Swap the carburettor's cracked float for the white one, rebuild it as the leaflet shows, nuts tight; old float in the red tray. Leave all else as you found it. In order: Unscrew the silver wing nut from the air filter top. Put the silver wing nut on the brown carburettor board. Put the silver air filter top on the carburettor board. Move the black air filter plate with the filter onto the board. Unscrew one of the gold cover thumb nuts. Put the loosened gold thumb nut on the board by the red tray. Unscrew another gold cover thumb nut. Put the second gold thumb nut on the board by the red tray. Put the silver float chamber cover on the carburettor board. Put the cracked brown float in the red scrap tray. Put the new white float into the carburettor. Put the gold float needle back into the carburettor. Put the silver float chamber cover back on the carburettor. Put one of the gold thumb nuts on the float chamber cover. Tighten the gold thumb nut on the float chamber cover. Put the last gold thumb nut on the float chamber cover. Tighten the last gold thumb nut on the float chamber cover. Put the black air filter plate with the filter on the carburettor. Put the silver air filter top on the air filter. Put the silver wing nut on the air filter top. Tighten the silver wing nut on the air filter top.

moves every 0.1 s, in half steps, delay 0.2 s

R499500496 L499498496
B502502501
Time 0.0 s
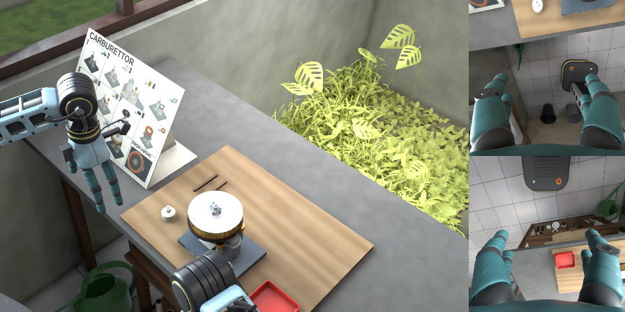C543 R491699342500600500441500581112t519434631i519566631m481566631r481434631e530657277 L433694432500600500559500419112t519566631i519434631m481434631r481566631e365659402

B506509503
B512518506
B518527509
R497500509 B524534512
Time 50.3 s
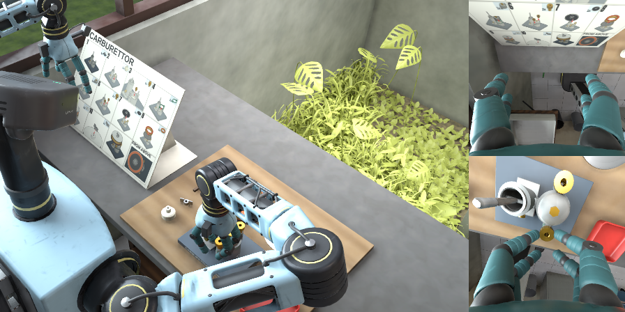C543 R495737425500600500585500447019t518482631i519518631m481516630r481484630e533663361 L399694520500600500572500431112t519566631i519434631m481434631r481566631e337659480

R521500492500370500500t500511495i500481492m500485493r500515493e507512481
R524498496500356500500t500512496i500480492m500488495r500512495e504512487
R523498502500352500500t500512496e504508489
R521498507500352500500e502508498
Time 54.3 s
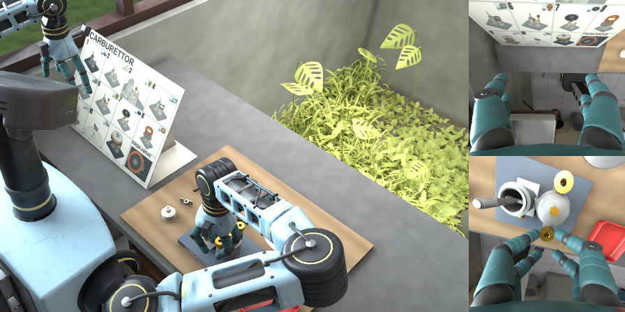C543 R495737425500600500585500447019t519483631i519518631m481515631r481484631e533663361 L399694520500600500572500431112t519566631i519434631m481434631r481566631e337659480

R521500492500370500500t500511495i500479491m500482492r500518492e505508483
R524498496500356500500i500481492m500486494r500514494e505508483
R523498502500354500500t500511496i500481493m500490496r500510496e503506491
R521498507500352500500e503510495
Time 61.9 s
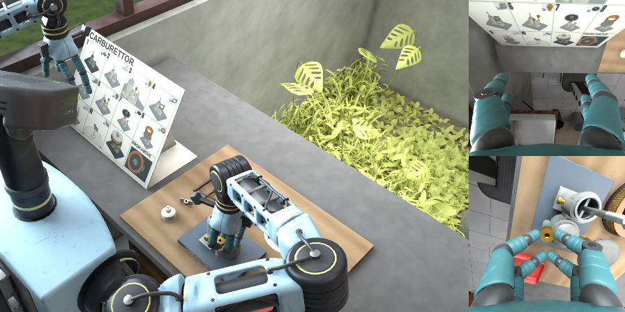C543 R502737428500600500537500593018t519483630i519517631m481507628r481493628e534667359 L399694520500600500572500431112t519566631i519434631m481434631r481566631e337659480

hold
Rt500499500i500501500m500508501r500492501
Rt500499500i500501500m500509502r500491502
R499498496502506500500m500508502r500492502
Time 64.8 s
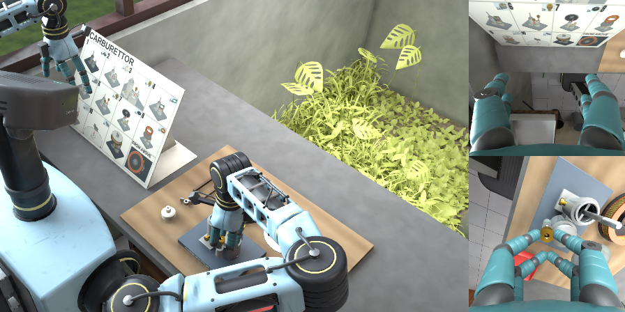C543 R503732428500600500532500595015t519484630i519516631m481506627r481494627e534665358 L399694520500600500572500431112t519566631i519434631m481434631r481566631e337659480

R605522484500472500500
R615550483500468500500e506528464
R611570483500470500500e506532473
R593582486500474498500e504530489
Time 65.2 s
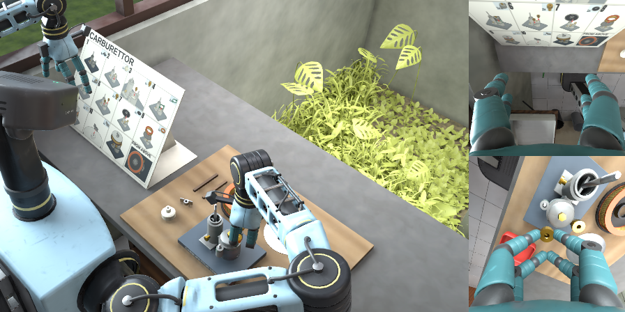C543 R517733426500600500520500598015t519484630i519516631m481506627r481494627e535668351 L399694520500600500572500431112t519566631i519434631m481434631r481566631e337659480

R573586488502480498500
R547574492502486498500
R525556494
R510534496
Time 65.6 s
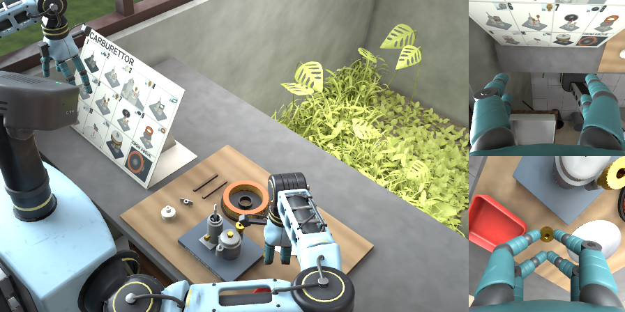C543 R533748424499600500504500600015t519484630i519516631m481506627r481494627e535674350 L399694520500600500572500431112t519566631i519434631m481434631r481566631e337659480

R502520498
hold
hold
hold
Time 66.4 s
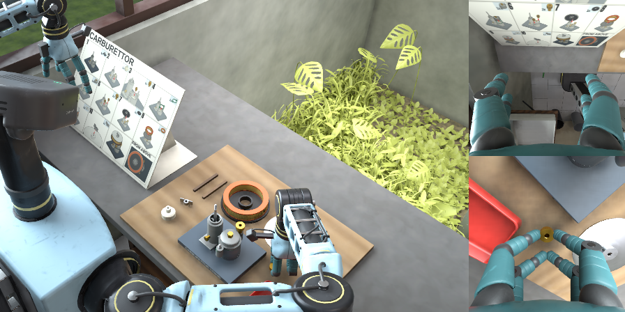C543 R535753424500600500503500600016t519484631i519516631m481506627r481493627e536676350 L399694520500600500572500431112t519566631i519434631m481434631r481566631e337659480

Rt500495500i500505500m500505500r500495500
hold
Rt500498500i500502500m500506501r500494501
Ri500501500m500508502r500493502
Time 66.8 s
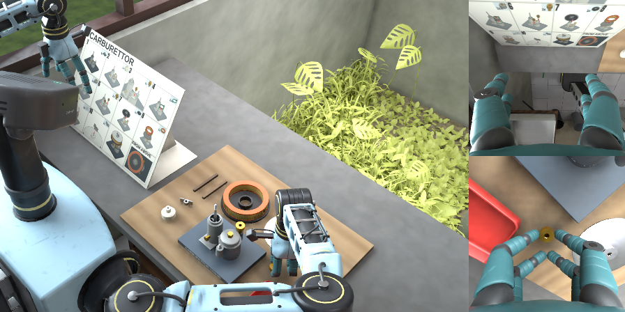C543 R535753424500600500503500600025t519479631i519521631m481510627r481489627e536676350 L399694520500600500572500431112t519566631i519434631m481434631r481566631e337659480

R500496498m500509503r500492503
R500482498r500493502
R496464499500504500500m500505502r500495502
R481442507500530500500t500499500m500503501
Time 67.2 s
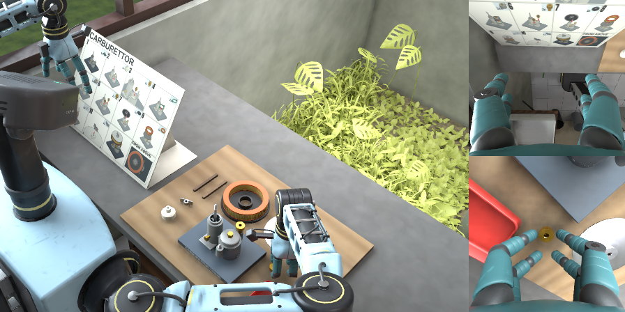C543 R535752424500600500503500600027t519479631i519522631m481519630r481481630e535675350 L399694520500600500572500431112t519566631i519434631m481434631r481566631e337659480

R463426519500560500500e496468515
R440422530500594500500r500499500e495462531
R423426539500616500500m500501500e493462544
R412438545500628500500e491464554
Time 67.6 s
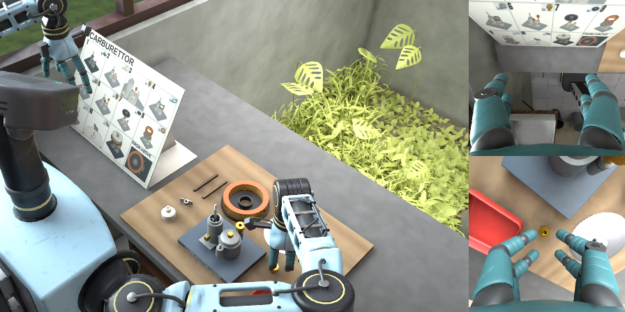C543 R531743426500600501525499597027t519478631i519522631m481521631r481479631e535671351 L399694520500600500572500431112t519566631i519434631m481434631r481566631e337659480

R412452545500628502500e488468561
R427472539500604502500
R447492525500574502500
R472502513500540500500
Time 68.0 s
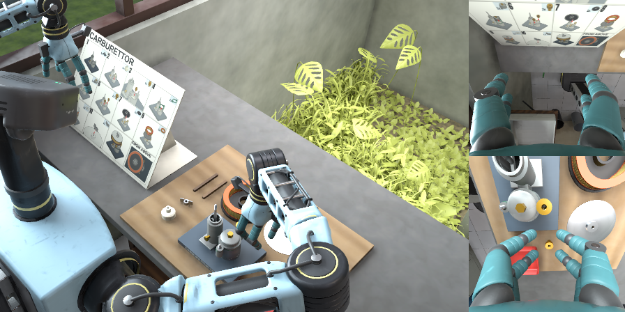C543 R515732435500600500587500549028t519478631i519522631m481522631r481478631e533665361 L399694520500600500572500431112t519566631i519434631m481434631r481566631e337659480

hold
hold
hold
hold
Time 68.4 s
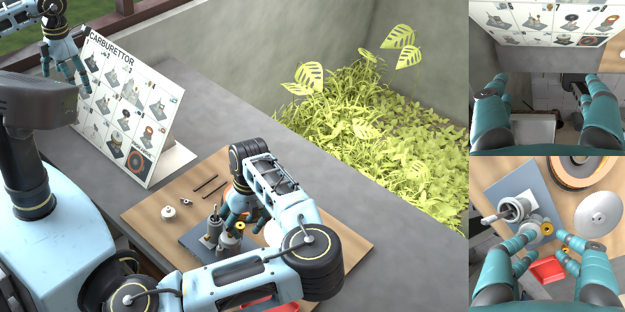C543 R511732437500600500595500532028t519478631i519522631m481522631r481478631e532664364 L399694520500600500572500431112t519566631i519434631m481434631r481566631e337659480

R500508498
R500518500
R500524500
R502524498t500504500i500495500m500495500r500505500
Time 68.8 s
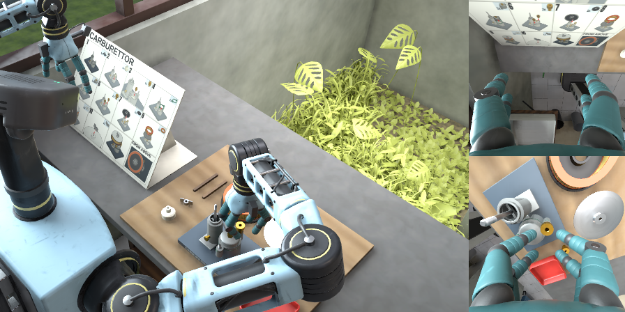C543 R511734437500600500595500533028t519478631i519522631m481522631r481478631e533665364 L399694520500600500572500431112t519566631i519434631m481434631r481566631e337659480

hold
R499506496t500504500
R500500498t500504500i500496500m500496500r500504500
R500500498t500504500i500500501
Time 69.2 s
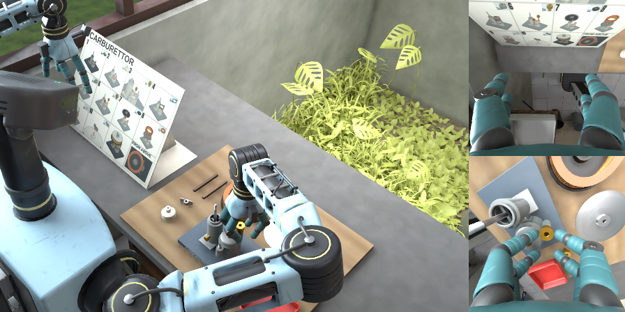C543 R511737437500600500595500533020t519481631i519518631m481518631r481482631e533666365 L399694520500600500572500431112t519566631i519434631m481434631r481566631e337659480

Rt500503499i500493498m500494498r500506498
Rt500508497i500485494m500488495r500512495
Rt500511495i500479490m500483492r500517492
R502500498500492502500i500481491m500487494r500513494
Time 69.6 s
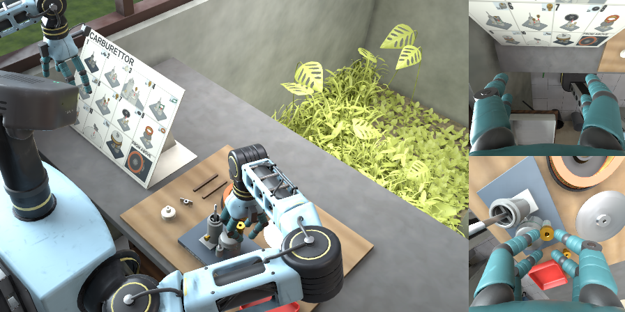C543 R511737437500600500595500533017t519483631i519516631m481509628r481491628e533666365 L399694520500600500572500431112t519566631i519434631m481434631r481566631e337659480

R506498501500452500500t500512496i500480492m500490496r500510496
R513498506500404500500r500509496e499504506
R516498511502370500500e499504506
R515498516500356500500e498506512
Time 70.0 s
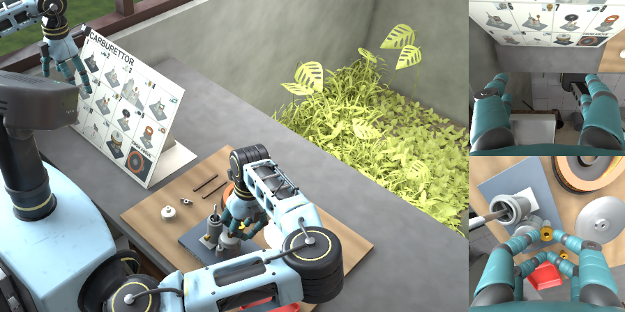C543 R512737437500600500584500555016t519484630i519516631m481506627r481494627e533667365 L399694520500600500572500431112t519566631i519434631m481434631r481566631e337659480

R509498519500354500500e498510514
R506500521500352500500e497510519
R500498522500352500500e496512523
R495500521500352500500e495510521
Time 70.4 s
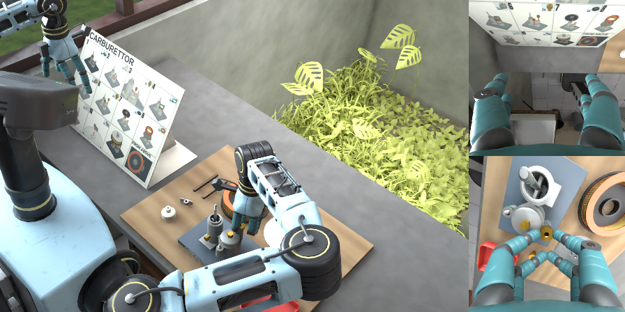C543 R514737441500600500501500600016t519484631i519516631m481506628r481494627e532668367 L399694520500600500572500431112t519566631i519434631m481434631r481566631e337659480

R489498518502352500500e495510521
R486498515502352500500e495506519
R482498511500354500500e495508519
R481498507500360500500t499509497i500485494m500493497r500507497e495504517
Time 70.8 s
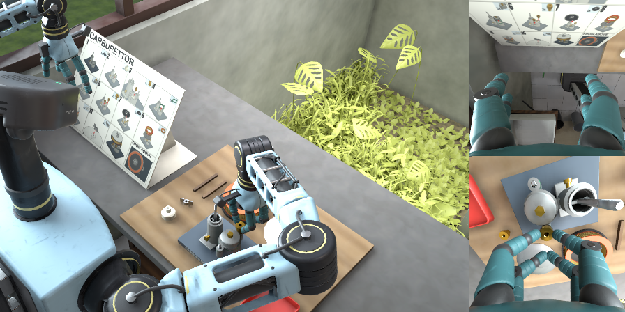C543 R513737445500600500430500571016t519484631i519516631m481506628r481494627e532670371 L399694520500600500572500431112t519566631i519434631m481434631r481566631e337659480

R484498503500396500500t500503499i500495498m500498499r500502499e498508511
R492500499500446500500t500499500i500501500m500501500r500499500e499502504
R503500495500524500500t500496500i500503500m500503500r500497500
R513500494500588500500t500495500i500504500m500505500r500495500
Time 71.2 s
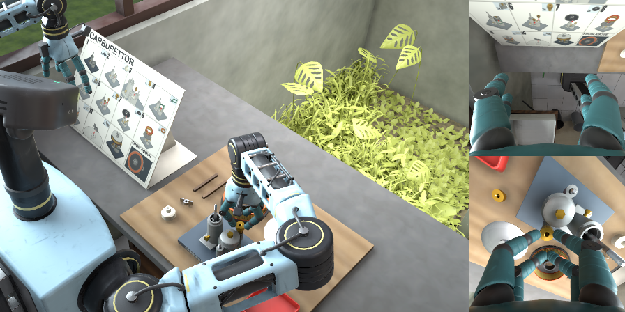C543 R510737446500600500401500513018t519483631i519517631m481507628r481493628e531671373 L399694520500600500572500431112t519566631i519434631m481434631r481566631e337659480

R518500489500630500500t500494500i500505500m500510502r500490502e504492485
R519500483502644500500t500498501i500503500m500511503r500489503e504490485
R517498479502648500500m500510503r500491503e505490481
R512498476500648500500t500501500r500494502e505494481
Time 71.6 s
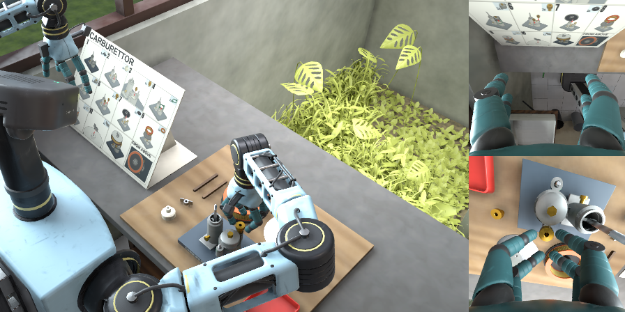C543 R513737444500600500436500577028t519477631i519522631m481517630r481483630e532670371 L399694520500600500572500431112t519566631i519434631m481434631r481566631e337659480

R506498475500648502500r500496501e505492479
R502500473500646500500m500502500e503494483
R496500474500646500500e503492483
R492500475500646500500t499505500i500494500m500495500r500505500e502490486
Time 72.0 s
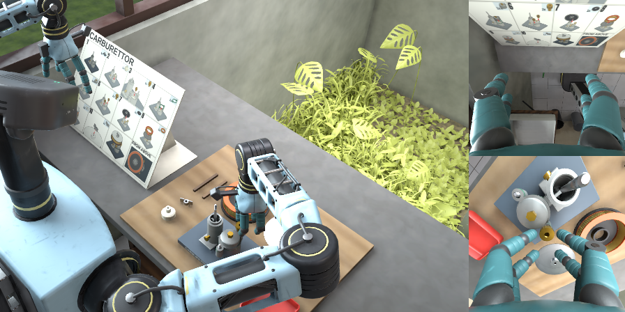C543 R514737441500600500509500600027t519478631i519522631m481521631r481479631e533668367 L399694520500600500572500431112t519566631i519434631m481434631r481566631e337659480

R486498478500648500500m500495500r500505500e500490490
R483498483500640500500t500505500i500494500m500495500r500505500e499490494
R486500488500604500500t500501499i500498499m500498499r500502499
R493500495500552500500t500505498i500491496m500492497r500508497
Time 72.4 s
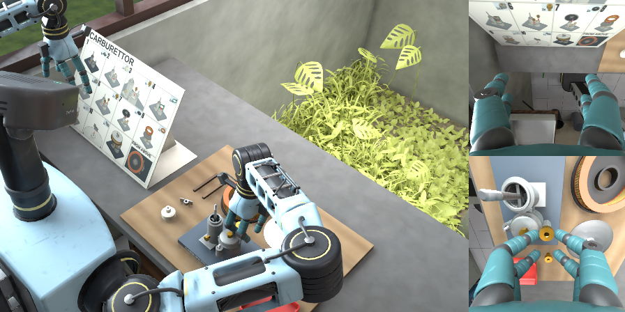C543 R512737437500600500587500549019t518482631i519518632m481517631r481483631e533667365 L399694520500600500572500431112t519566631i519434631m481434631r481566631e337659480

R504500499500476502500t500510496i500484493m500486494r500514494
R511498506500412502500t500512496i500481492m500484493r500517493
R516498511500372500500r500512495e501510506
R515498516502356500500t500512496i500481493m500492497e498506512
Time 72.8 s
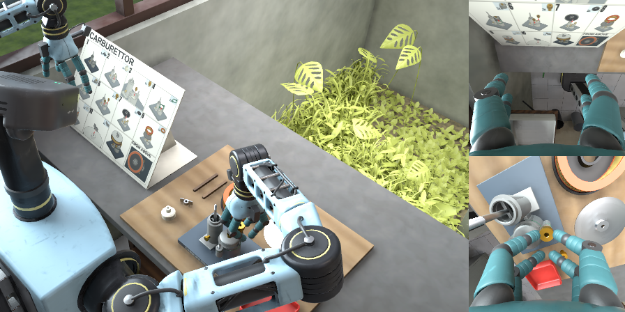C543 R512737437500600500584500555016t518484630i519516630m481506627r481494627e533667365 L399694520500600500572500431112t519566631i519434631m481434631r481566631e337659480

R509498519502352500500e497504517
R506498521500352500500e497510519
R499498520500352500500e496510523
R495498521500352500500e495508521
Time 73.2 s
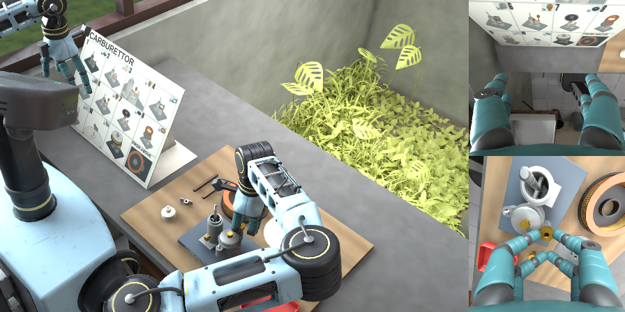C543 R514737441500600500512500599016t518484630i519516631m481506627r481494627e533668367 L399694520500600500572500431112t519566631i519434631m481434631r481566631e337659480

R489498518502352500500e495506519
R487498516502354500500e495508519
R482498513502354500500e495508519
R481498507500360500500t500509497i500485494m500494497r500506497e496508515
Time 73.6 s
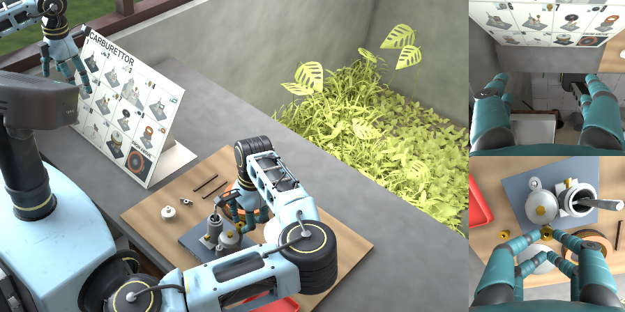C543 R513737445500600500423499563016t518484630i519516631m481506627r481494627e532670371 L399694520500600500572500431112t519566631i519434631m481434631r481566631e337659480

R484498503500396500500t500503499i500495498m500498499r500502499
R490498500500438500500t500499500i500501500m500501500r500499500
Rt500497500i500503500m500503500r500497500
Rt500495500i500504500m500505500r500495500
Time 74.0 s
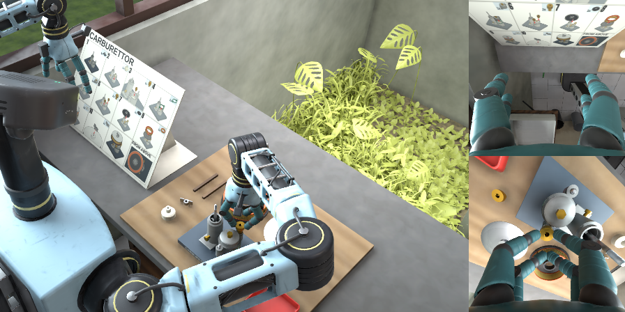C543 R510737446499600500401499510019t519483631i519518631m481507627r481493627e531671373 L399694520500600500572500431112t519566631i519434631m481434631r481566631e337659480

hold
Rt500498500i500503500m500507501r500494501
Rm500508502r500492502
R502500498500508500500m500508503r500492503
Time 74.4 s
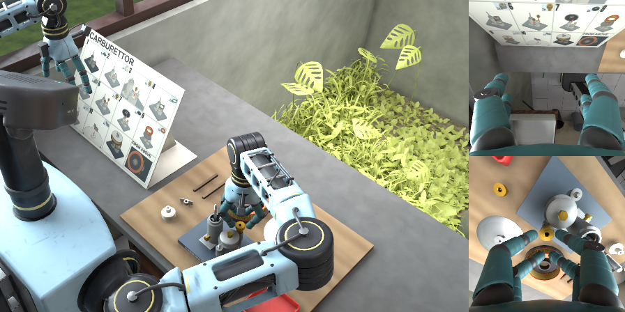C543 R510737446499600500400499509026t519478631i519521631m481512628r481488628e531671373 L399694520500600500572500431112t519566631i519434631m481434631r481566631e337659480

R509500494500550500500m500507503r500493503
R515500491500596500500r500495502e501494494
R520500486500630500500m500503501e504492485
R519500483500644500500t500499500e504490485
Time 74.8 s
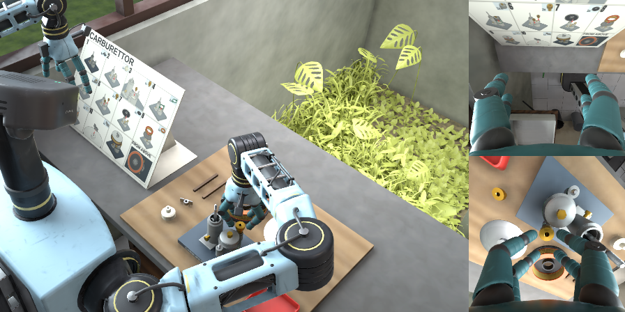C543 R512737446500600500410500543027t519479631i519522631m481520631r481479631e531671372 L399694520500600500572500431112t519566631i519434631m481434631r481566631e337659480

R515498479500646500500e505492481
R510498478500648500500m500501500e505490479
R506500475500648500500
R502498475500648500500
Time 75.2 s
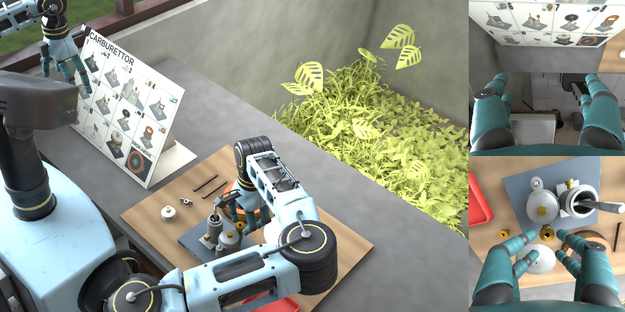C543 R514737442500600500476500597028t519478631i519522631m481521631r481479631e532669369 L399694520500600500572500431112t519566631i519434631m481434631r481566631e337659480

R496500474500646500500e503492483
R492500475500646500500t500504500i500494499m500495500r500505500e502490486
R486500478500646500500e500488490
R483498483500640500500t500504500i500494500m500495500r500505500e499490494
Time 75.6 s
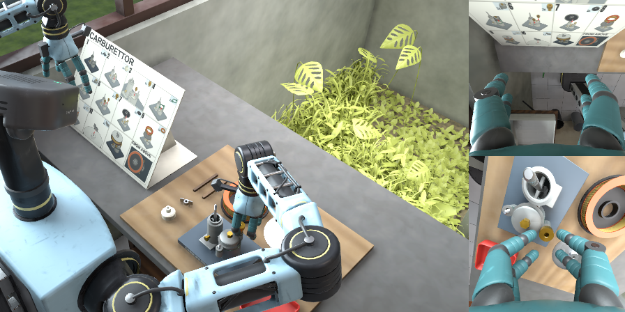C543 R514737439500600500551500586026t519479631i519521631m481521631r481479631e533668366 L399694520500600500572500431112t519566631i519434631m481434631r481566631e337659480

R486498488500604500500t500504500i500496500m500496500r500504500
R493498493500554500500t500501500i500497499m500497499r500503499
R504498499500476500500t500505498i500490496m500491496r500509496
R511500506500412500500t500510496i500483493m500484493r500515493
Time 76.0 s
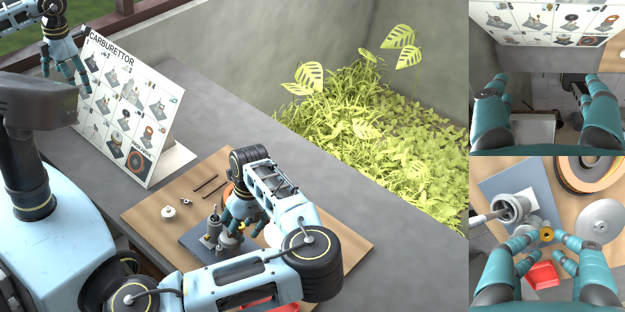C543 R511737437500600500593500537019t518482631i519517631m481515631r481485631e533666365 L399694520500600500572500431112t519566631i519434631m481434631r481566631e337659480

R516500511500370500500t500511495i500482492m500484493r500516493e500508510
R515498516500356500500t500512496i500481492e498508514
R511498518500352500500e497504517
R505498519500352500500
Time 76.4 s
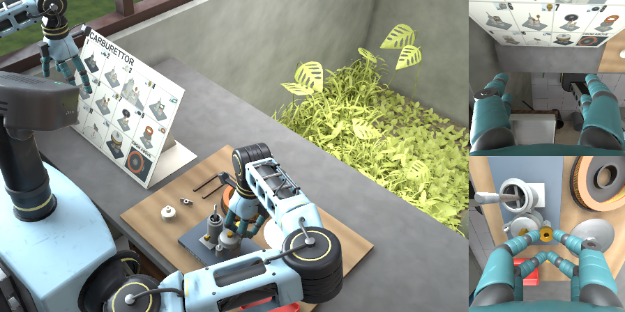C543 R514737439500600500544500590016t519483630i519515631m481506627r481494627e533668366 L399694520500600500572500431112t519566631i519434631m481434631r481566631e337659480

R499498520500352500500
R495498519500354500500
R491498518500354500500e495506519
R487498516500354500500e493502521
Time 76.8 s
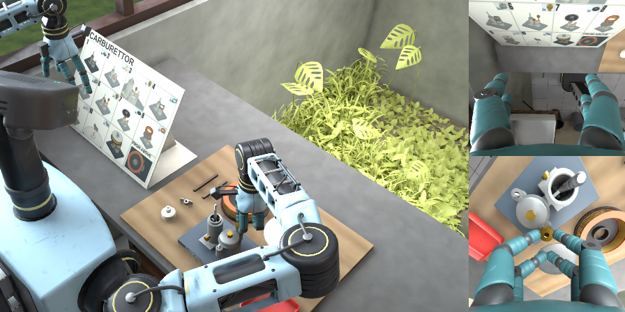C543 R514737443500600500468500595016t519484630i519516631m481506627r481494627e532670369 L399694520500600500572500431112t519566631i519434631m481434631r481566631e337659480

R482498513500352500500e495504517
R479498508500358500500t500509497i500485494m500494497r500506497e496508515
R484498503500396500500t500503499i500495498m500498499r500502499e498508511
Rt500499500i500501500m500501500r500499500e499502504
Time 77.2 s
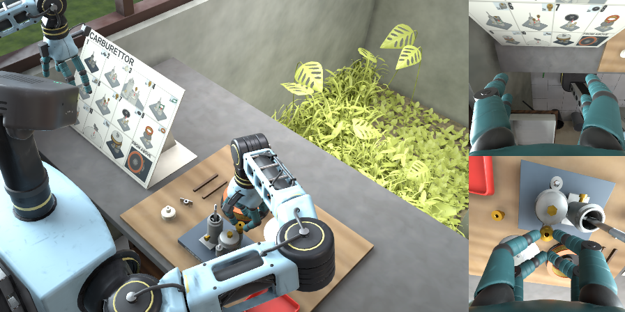C543 R511737446500600500404500526016t519484630i519516631m481506627r481494627e531670372 L399694520500600500572500431112t519566631i519434631m481434631r481566631e337659480

R504498497502524500500t500497500i500503500m500503500r500497500
R513498494502588500500t500496500i500504500m500504500r500496500
R520500488500630502500e504496487
R519500483500644502500m500507502r500493502e504490485
